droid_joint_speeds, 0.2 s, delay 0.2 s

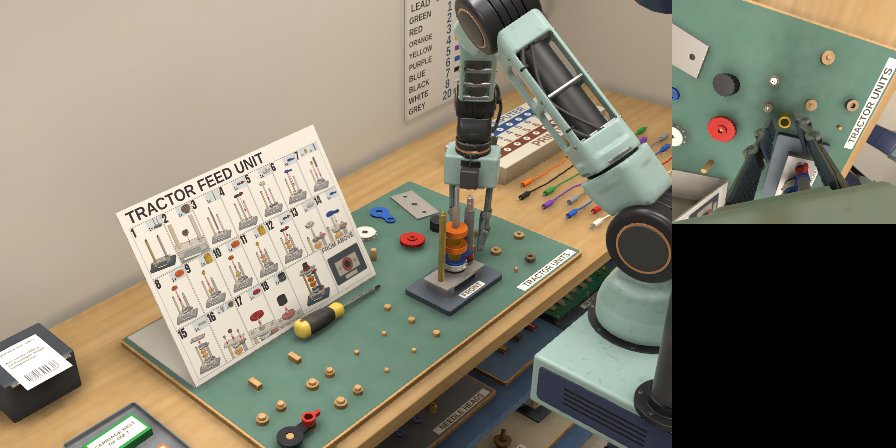R joints -6 43 -38 107 38 44 6, 467 -184 852, -1 1 -100, -86 -50 0, 35. Torso joints 352. Base. Camera -379 981 1748, 62 -60 -52, -71 -70 -4

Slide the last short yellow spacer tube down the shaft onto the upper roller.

[0.00, 0.00, 0.00, 0.00, 0.00, 0.00, 0.00, 0.75, 0.000, 0.000, 0.000, 0.00]
